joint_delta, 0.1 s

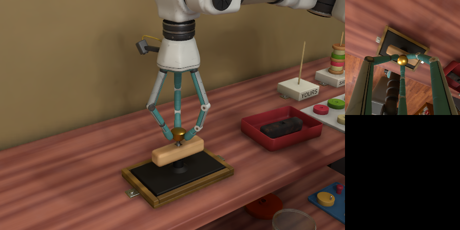R joints 104 14 -84 109 100 -95 -167, 485 99 107, 1 0 -100, -12 -99 0, 26, tips 0 -18 199, 17 10 199, -17 11 199. Torso joints 293. Camera -106 564 526, 71 -54 -45, -61 -79 0

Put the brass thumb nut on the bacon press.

R499501499500499500500485t500508498i488494496m512492495
